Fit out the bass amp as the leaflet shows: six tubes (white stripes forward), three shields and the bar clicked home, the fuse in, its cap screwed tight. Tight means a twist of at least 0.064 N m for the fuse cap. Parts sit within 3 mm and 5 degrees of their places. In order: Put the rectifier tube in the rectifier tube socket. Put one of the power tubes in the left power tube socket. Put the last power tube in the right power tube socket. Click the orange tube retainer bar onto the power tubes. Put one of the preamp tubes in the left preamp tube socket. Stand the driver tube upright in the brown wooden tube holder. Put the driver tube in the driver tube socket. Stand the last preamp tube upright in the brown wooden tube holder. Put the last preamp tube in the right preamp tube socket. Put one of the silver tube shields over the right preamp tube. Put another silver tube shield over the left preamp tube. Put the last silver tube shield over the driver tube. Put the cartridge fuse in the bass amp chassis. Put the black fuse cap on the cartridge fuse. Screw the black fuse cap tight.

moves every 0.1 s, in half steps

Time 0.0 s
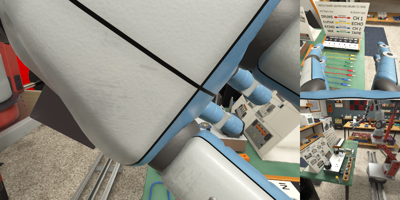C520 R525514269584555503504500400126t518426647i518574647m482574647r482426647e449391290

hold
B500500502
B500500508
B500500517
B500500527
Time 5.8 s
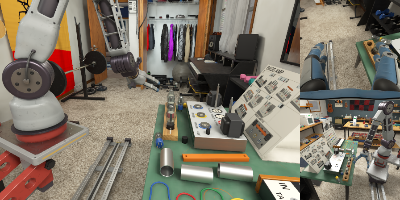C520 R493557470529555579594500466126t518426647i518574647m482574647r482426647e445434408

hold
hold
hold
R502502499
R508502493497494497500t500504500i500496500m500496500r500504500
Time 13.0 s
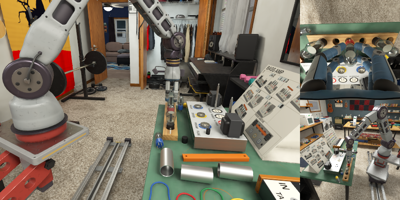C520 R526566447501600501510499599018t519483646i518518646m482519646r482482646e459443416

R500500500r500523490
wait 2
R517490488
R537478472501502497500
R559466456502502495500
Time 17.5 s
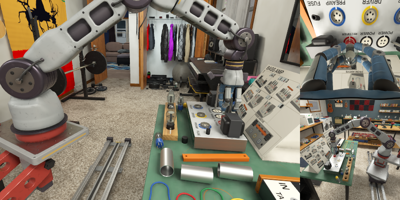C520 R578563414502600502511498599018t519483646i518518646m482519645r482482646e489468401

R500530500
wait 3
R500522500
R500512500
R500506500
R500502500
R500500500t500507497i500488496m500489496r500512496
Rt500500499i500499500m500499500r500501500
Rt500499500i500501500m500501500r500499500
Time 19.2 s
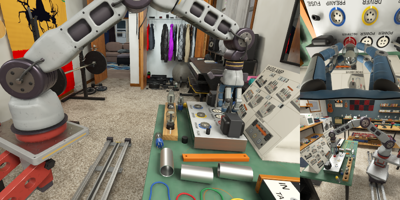C520 R578563414502600502511498599034t519475646i518525646m482527646r482474646e489468401

Rt499496500i500504500m500504500r500496500
Ri500501501m500500501
Rm500498501
Rr500501500
Rt500500501
hold
R500496500
R500478500
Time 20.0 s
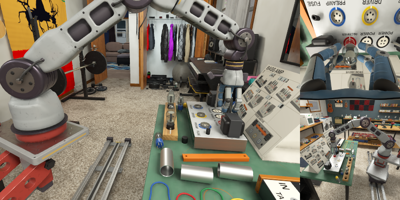C520 R578563414502600502511498599039t518472647i518528647m482528647r482472646e489468401

R498456501t500499500i500501500m500501500r500498501
R496438506499502498500t500498500i500502500m500502500
R489434517r500498500
R471446544502500493500
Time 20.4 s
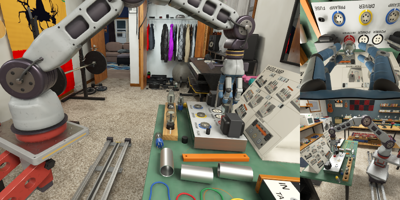C520 R577552416503600501512498599042t518471647i518529647m482529647r482471647e485463402

R450468570503498490500
R436484585502498489500
R434494586503500490500
R430500585504500492500
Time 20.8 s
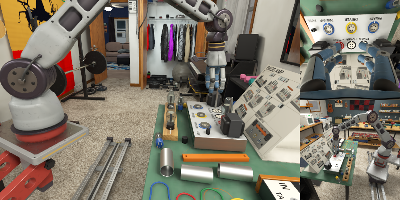C520 R566547431510599503511496599043t518470647i518530647m482530647r482470647e474452408

R429506584502500495500
R429514582
R430520579503500501500
R430524579501500504500
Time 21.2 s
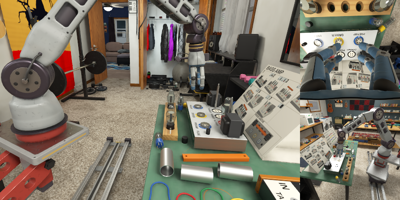C520 R551550448512599505511494599043t518470647i518530647m482530647r482470647e465447414

R432522580500498506500
R433522582499498509500
R435520582498500511500
R439516582496500512500
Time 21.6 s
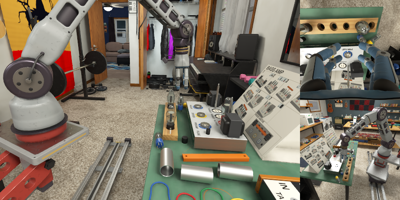C520 R538554464507600504510496599043t518470647i518530647m482530647r482470647e461446422

R448512577495500510500
R464518555496500508500
R481524530498500505500
R493518511
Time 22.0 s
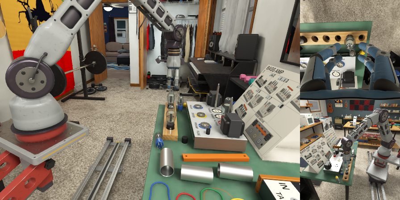C520 R530558476501600500511499599043t518470647i518530647m482530647r482470647e461449429

hold
hold
hold
hold
R497520499
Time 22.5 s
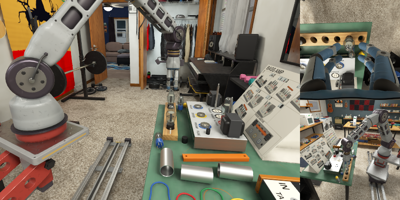C520 R529559476501600501511499599043t518470647i518530647m482530647r482470647e461450429

R496540499501500502500
R496554499
R498552501
R498548501
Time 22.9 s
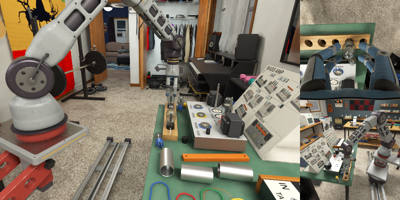C520 R529569476500600501511499599043t518470647i518530647m482530647r482470647e464453431

R498540501
R500522500
hold
R500500500
Rt500503500i500498500m500498500r500502500
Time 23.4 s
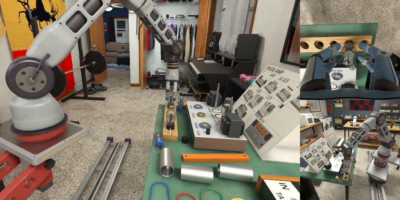C520 R528573476500600501511499599043t518470647i518530647m482530647r482470647e466455432

Rt500506500i500494500m500495500r500505500
Rm500495500
Rt500506500i500494500m500495500r500505500
Rt500506500i500494500m500495500r500505500
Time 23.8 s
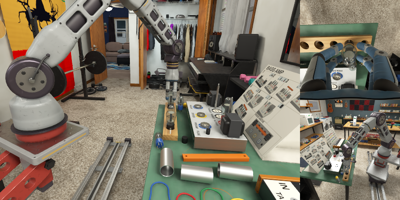C520 R528573476500600501511499599031t518477647i518524647m482525647r482475647e466455432

Rt500506500i500494500m500495500r500505500
Rt500506500i500494500m500495500r500501500
Rt500500499i500494500m500499500r500499500
Rt500505498i500494498m500493498r500506498
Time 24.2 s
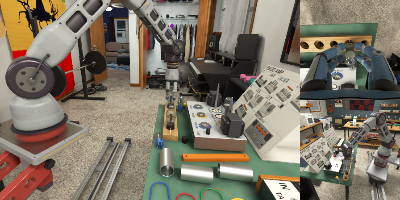C520 R528573476500600501511499599022t518481647i518519647m482522647r482476647e466455432

Rt500512495i500486494m500485494r500517494
R500498500t500515495i500484493m500481493r500521493
R500484500i500484493r500518494
R500468500i500484493
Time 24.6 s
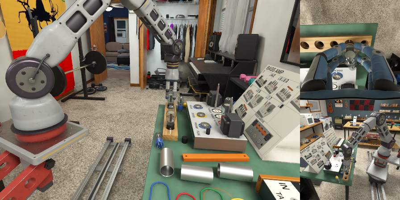C520 R528573476500600501511499599018t519483646i518517646m482520646r482480646e465454432

R500462500i500483493m500481493r500518494
R500468500i500482493
R502480499t500514495i500481492m500479492r500519493
Rt500515493i500479490m500477490r500522491
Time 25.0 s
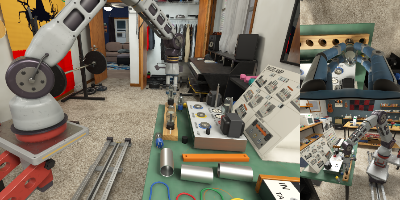C520 R528566476500600501511499599017t519483646i518517646m482520646r482480646e463452431

R500498500t500517493i500477489m500475490r500524490
Rt499516493m500476490
hold
hold
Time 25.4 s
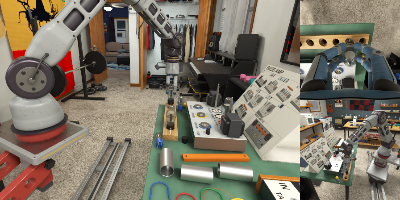C520 R528566476500600501511499599016t519484646i518516646m482520646r482480646e463452431

R515492482
R531484462
R552470442502500499500
R564460434
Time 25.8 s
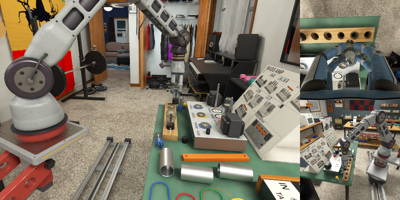C520 R536562468500600502510498599016t519484646i518516646m482520646r482480646e465451427

R576448432501498497500
R580444439
R585444445
R591446452
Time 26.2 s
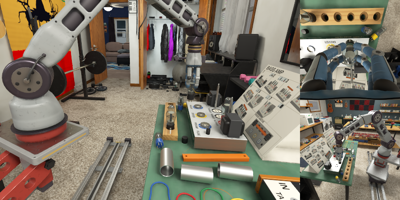C520 R552551456501600502509498600016t519484646i518516646m482520646r482480646e470453420

R596452459
R602460465
R603478469
R600492472
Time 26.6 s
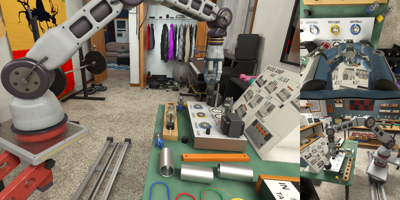C520 R573544448501600502509498600016t519484646i518516646m482520646r482480646e482463417

R574508481
R547518488
R520514495
hold
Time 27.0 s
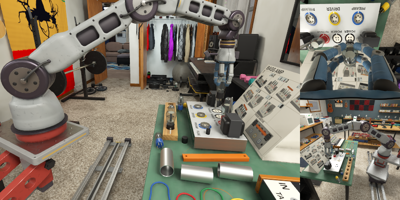C520 R581546446501600502509498600016t519484646i518516646m482520646r482480646e491475417

hold
R500500500500498500500
hold
hold
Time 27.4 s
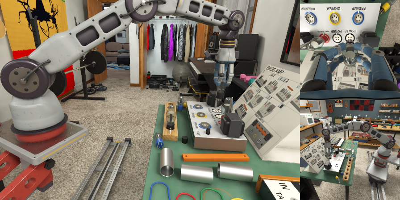C520 R581546446501600502508498600016t519484646i518516646m482520646r482480646e491475417

R497516503
R497534503
R497550503i501478490m501476490r501524490
R498552501i501478490m501476490r501524490
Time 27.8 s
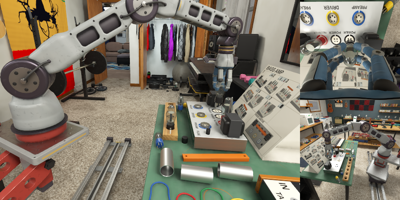C520 R581553446501600502509498600016t519484646i518516646m482520646r482480646e491476417

R498548501i501478490m501476490r501524490
R500536500i501478490m501476490r501524490
R500526500i501478490m501476490r501524490
R500518500i501478490m501476490r501524490
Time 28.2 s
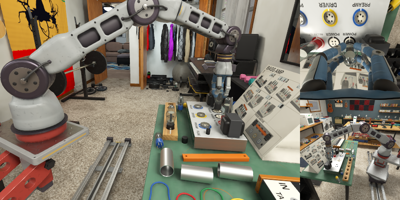C520 R581560446501600502509498600016t519484646i518516646m482520646r482480646e492477418

R500510500i501478490m501476490r501524490
Ri501478490m501476490r501524490
Ri502478490m502476490r502524490
Ri502478490m502476490r502524490
Ri502478490m502476490r502524490
Ri502478490m502476490r502524490
Ri502478490m502476490r502524490
Ri502478490m502476490r502524490
Ri502478490m502476490r502524490
R500504500i502478490m502476490r502524490
R500512500i502478490m502476490r502524490
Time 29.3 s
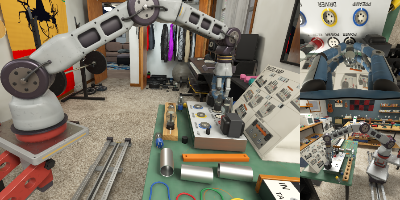C520 R581561446501600502509498600016t519484646i518517646m482520646r482480646e492478418

R500518500i502478490m502476490r502524490
R500520500i502478490m502476490r502524490
R500524500i502478490m502476490r502524490
R500530500i502478490m502476490r502524490
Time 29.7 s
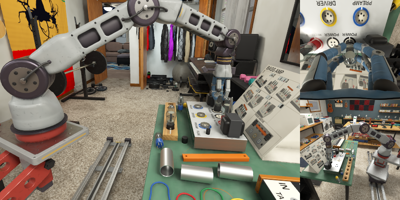C520 R581563446502600502509498600016t519484646i518516646m482520646r482480646e492478418

R500532500
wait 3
R499524503
R499514503
R500508500
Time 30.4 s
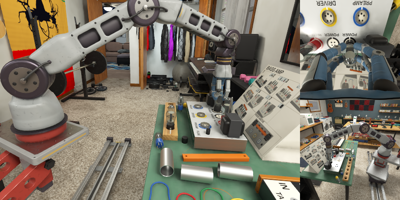C520 R581563446501600502509498600016t519484646i518517646m482520646r482480646e492478418

R500504500
R500502500t500508497i500488496m500488496r500512496
Rt500500499i500499500m500499500r500501500
Rt500499500i500501500m500501500r500499500
hold
Rt499500500i500501500
Rt500499500m500501500r500499500
Rt500495500i500505500m500505500r500496500
Rt499490500i500510500m500508500r500492500
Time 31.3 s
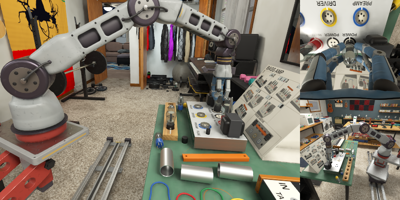C520 R581563446501600502509498600023t519480646i518520646m482523646r482477646e492478418

Rt499490500i500511500m500508500r500491500
Rt499496500i500505500m500503500r500495500
Rm500499500r500500501
Rr500503500
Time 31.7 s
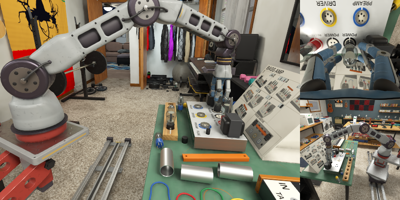C520 R581563446501600502509498600040t518472646i518528646m482528646r482470647e492478418

Rr500503500
Rr500502500
hold
R500496500
R500478500
R498456501t500498500i500502500m500503500r500498500
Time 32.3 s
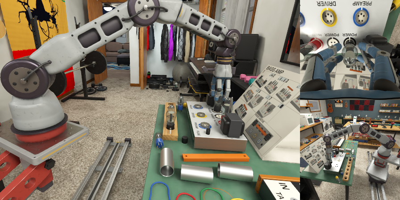C520 R581562446501600502509498600039t518472646i518528646m482527646r482472646e492478418

R492436496500496500500
R484432491499492498500r500498500
R465446478501480497500
R445470468501468497500
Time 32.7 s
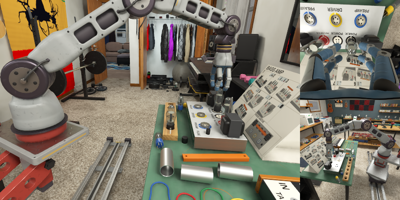C520 R577550444502600502502498600043t518471646i518530646m482529646r482471647e487469416

R435484465499462498500
R436492467499462498500
R437498471499460498500
R437502471499460498500
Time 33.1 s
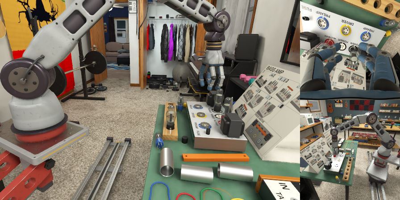C520 R565548438504600503475498597043t518471646i518530646m482530646r482470647e476455411

R438504475497460499500
R440508474497462499500
R442510478498462501500
R443512477498462501500
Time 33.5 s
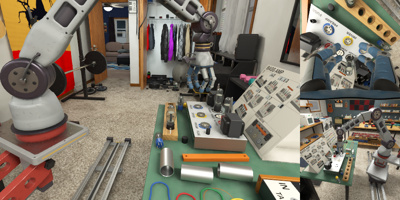C520 R552549432505600502450500586043t518471646i518530646m482530646r482470647e467447408

R447514480498462501500
R447512480498460501500
R449514482498460501500
R452514483498462501500
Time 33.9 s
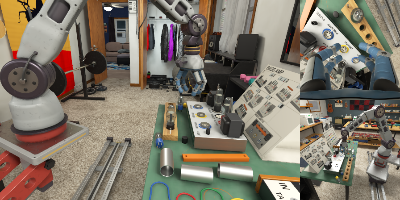C520 R542552428504600502428501569043t518471646i518530646m482530646r482470647e460442406

R454514482498462501500
R456512481498462501500
R458510483498462501500
R460510482499462503500
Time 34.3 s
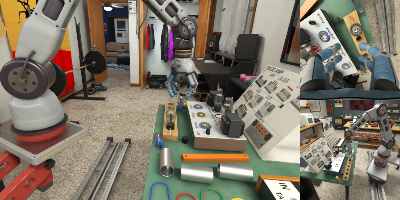C520 R533555425504600502412502548043t518471646i518530646m482530646r482470647e455438404

R464510481499460503500
R466508482499460503500
R469506483499462503500
R471506484499466503500
